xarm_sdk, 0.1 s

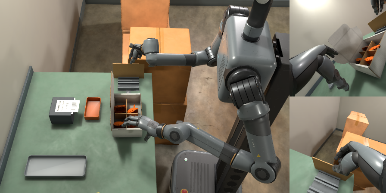R 542 -267 143, 40 12 -91, 14 -99 -7, 16, tips 17 30 124, 25 63 124, 6 63 124, -13 40 67. L 447 193 158, 53 -8 -85, -77 38 -51, 96, tips 17 13 122, 29 -107 123, 6 -107 125, -18 -107 121. Base. Camera 346 978 1332, 6 -64 -77, -99 -13 3
right.set_servo_cartesian([542.4, -267.2, 142.8, -175.4, -24.5, 6.1])
right.set_gripper_position(145)
right.move_thumb(16.8, 30.2, 123.6)
right.move_index(25.0, 63.2, 124.4)
right.move_middle(5.6, 62.9, 124.1)
right.move_ring(-13.1, 40.3, 66.6)
left.set_servo_cartesian([447.3, 193.5, 157.8, -148.8, 8.2, -111.4])
left.set_gripper_position(850)
left.move_thumb(17.1, 12.7, 121.8)
left.move_index(29.1, -106.7, 123.2)
left.move_middle(5.6, -107.3, 124.6)
left.move_ring(-18.0, -106.9, 121.0)
base.move(0.0, 0.0, 0.0)

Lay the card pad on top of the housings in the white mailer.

right.set_servo_cartesian([543.3, -266.4, 139.7, -175.4, -24.5, 6.1])
right.set_gripper_position(146)
right.move_thumb(16.9, 30.2, 123.6)
right.move_index(24.9, 63.3, 124.4)
right.move_middle(5.6, 63.0, 124.0)
right.move_ring(-13.3, 40.0, 66.0)
left.move_thumb(17.4, 12.3, 121.7)
left.move_index(29.3, -106.6, 123.5)
left.move_middle(5.6, -107.1, 124.8)
left.move_ring(-18.3, -107.0, 120.7)
